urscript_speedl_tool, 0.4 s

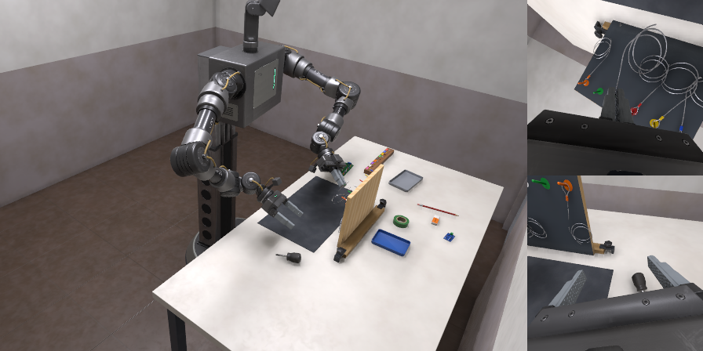R 167 907 1134, 80 41 -43, -35 -25 -90, 110. L 354 845 1289, 38 40 -84, 81 29 51, 3. Base. Camera 1031, 3 54 84, 100 -6 0

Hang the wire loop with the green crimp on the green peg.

speedl(in_tool([0.000, 0.000, 0.000, 0.00, 0.00, 0.00]), a=5) # right
rq_move(1) # right
speedl(in_tool([-0.019, -0.084, 0.063, -0.19, -0.29, 0.54]), a=5) # left
rq_move(254) # left
set_base([0.000, 0.000, 0.000])
